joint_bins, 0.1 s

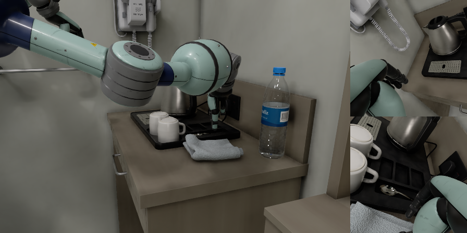R joints 40 57 -26 63 78 -66 -37, 586 -543 881, -6 -4 -100, 91 40 -7, 13, tips 15 27 124, 15 67 126, 6 43 74, -10 40 66. L joints 101 8 -87 107 -116 96 -84, 483 -84 1092, 0 0 -100, -100 0 0, 96, tips 15 12 123, 21 -106 124, 4 -106 125, -13 -107 122. Torso joints 426. Camera -191 -787 1135, 86 42 -27, 44 -90 0

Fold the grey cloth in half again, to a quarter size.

124 131 128 135 118 135 155 36 128 128 128 128 128 128 128 128 128 128 128 128 128 128 128 128 128 128 128 255 128 128 128 128 128 128 128 128 128 128 128 128 128
